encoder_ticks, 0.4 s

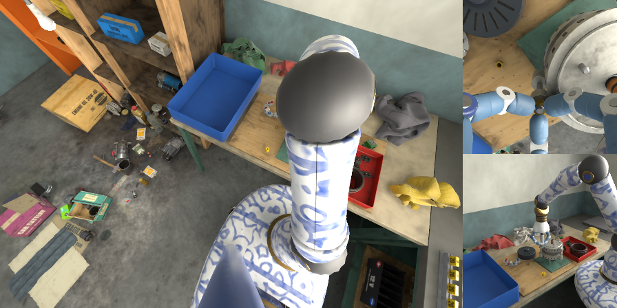R joints -67 29 -58 114 31 54 147, 438 142 139, 0 0 -100, -89 -45 0, 11, tips 0 -14 132, 11 7 132, -12 6 133. Torso joints 510. Base. Camera -8 179 711, 35 19 -91, 48 -88 0
1281,2382,1384,3343,2403,2665,3715,11,0,-14,132,11,7,132,-12,6,133,510,0,0,2048

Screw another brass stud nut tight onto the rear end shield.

1282,2382,1385,3343,2402,2664,3712,23,0,-19,132,17,10,132,-18,10,133,510,0,0,2048
